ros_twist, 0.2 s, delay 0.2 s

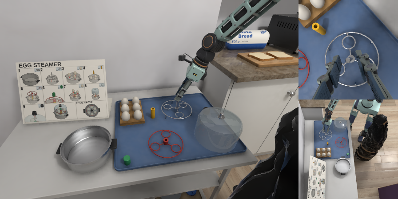R 505 -363 118, 38 -1 -93, -1 -100 0, 34. Base. Camera 485 306 544, 21 -79 -57, -97 -25 0

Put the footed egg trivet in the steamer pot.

twist: {linear: {x: 0.000, y: 0.000, z: 0.000}, angular: {x: 0.00, y: 0.00, z: 0.00}}
gripper: {position: 0.000}
cmd_vel: {linear: {x: 0.000, y: 0.000}, angular: {z: 0.00}}
